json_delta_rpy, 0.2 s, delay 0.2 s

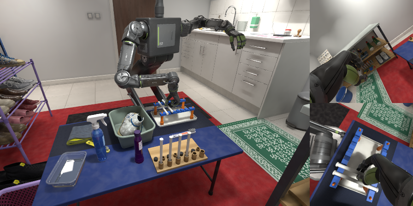R 277 -127 108, -42 -36 -83, 33 80 -51, 7, tips 14 35 125, 24 57 126, 7 57 125, -10 42 58, -22 41 52. L 394 411 446, 36 -14 -92, -85 35 -39, 30, tips 15 -24 124, 21 -69 126, 4 -70 125, -13 -71 121, -27 -72 110. Base. Camera 980 -777 631, -70 54 -47, 61 79 0

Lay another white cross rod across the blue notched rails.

{"right": {"position": {"x": 0.1, "y": 0.0, "z": -4.9}, "grip": 0.00}}
